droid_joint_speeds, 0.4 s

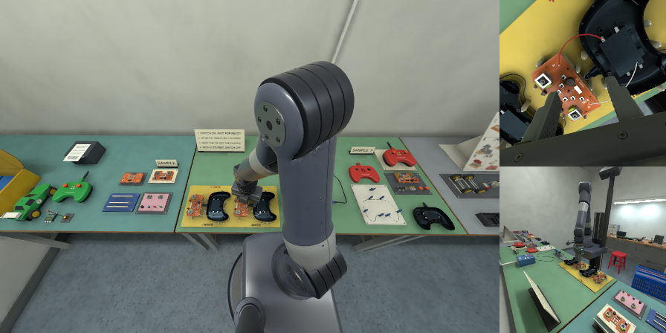R joints -34 31 121 1 29 52, 305 164 74, -1 0 -100, -33 -94 0, 56. Torso joints 525. Base. Head 0 54. Camera 13 154 740, 58 0 -81, 0 -100 0

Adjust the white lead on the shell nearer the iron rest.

[0.26, -0.07, 0.16, -0.03, -0.10, 1.02, 0.49, 0.000, 0.000, 0.000, 0.000, 0.00, 0.00]
